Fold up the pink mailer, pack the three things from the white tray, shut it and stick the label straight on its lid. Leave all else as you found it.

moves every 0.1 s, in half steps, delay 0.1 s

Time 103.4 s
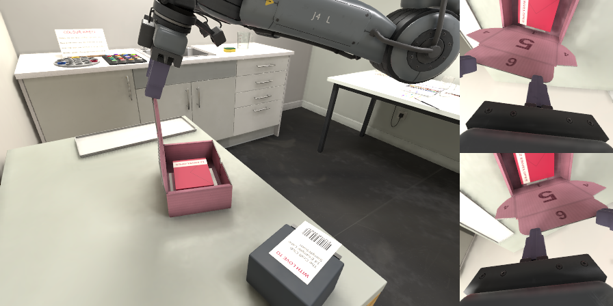C530 R456539402470593477525484405000e534510479 L465540370463593505526516405000e570510353

R542510512 L540512511
R542514512 L543514511
R544518512 L544518512
R544520512 L544522512
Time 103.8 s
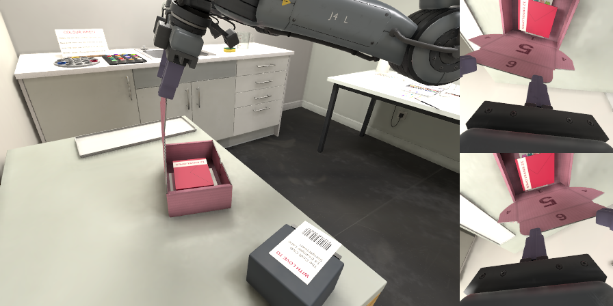C530 R463540404470593477526484405000e535509486 L472540372463593505526516405000e576510349

R537520510 L537522510
R528522508 L528522508
R525528508 L525530508
R528538508 L526540509
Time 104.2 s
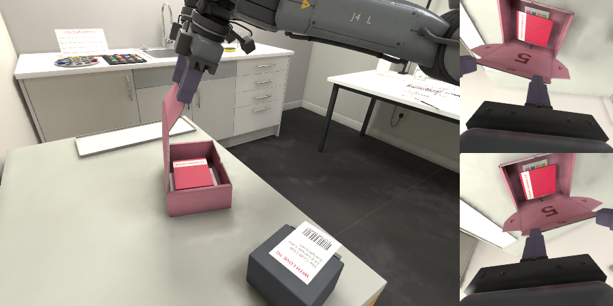C530 R471543406470593477525484405000e534506495 L479543374463593505526516405000e582509341

R524548506 L522550508
R515556506 L515556506
R507560502e492494512 L507560502e479486444
R498548501e494498502 L500550500
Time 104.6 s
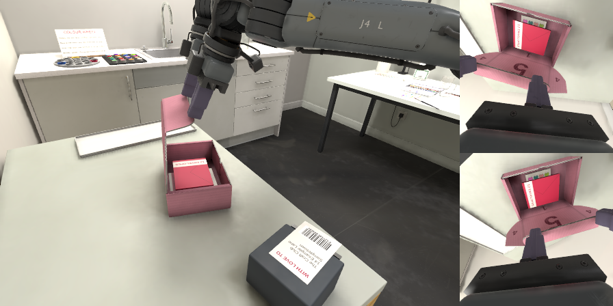C530 R475552408471593477525484405000e532504501 L484552375463593505526515405000e582506328

R487488497500500500500e507504489 L487488497
R482432500e523508475 L484432493
R484442519e543506480 L495444475
R487480540e560498491 L511482457
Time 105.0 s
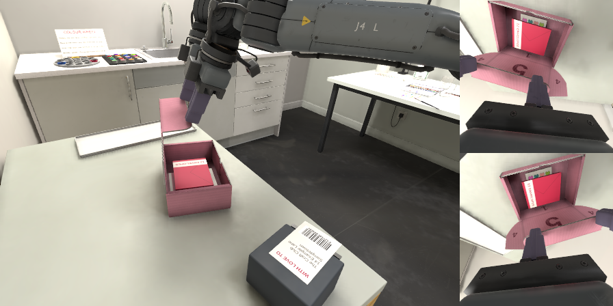C530 R474552407471593477525484405000e534505499 L482552375463593506526516405000e581507331

R492498549500496500500e569492495 L519500448498504501500
R488500552500492506540e572490492 L516502447498508504540
R488502554501482510500e575488489 L514502449494518508500
R488502552502474514500e570484483 L516502450490526513500
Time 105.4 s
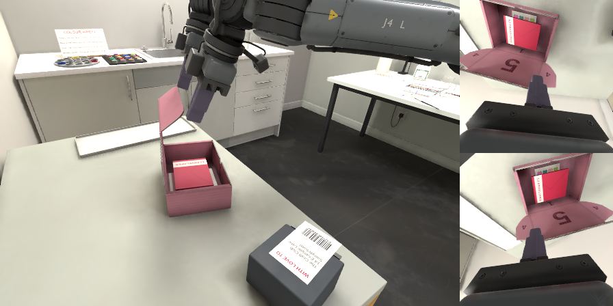C530 R471549417470592476529484405000e549504497 L485550364462592506522516404000e591506340

R480502548500470518500e553486482 L509502448490530516500
R475508542500468518500e528494487 L502508449490532513500e520482452
R468518527501468517500e494502505 L482516466492532515500e501488457
R460524508501468517500 L465524477492532515500
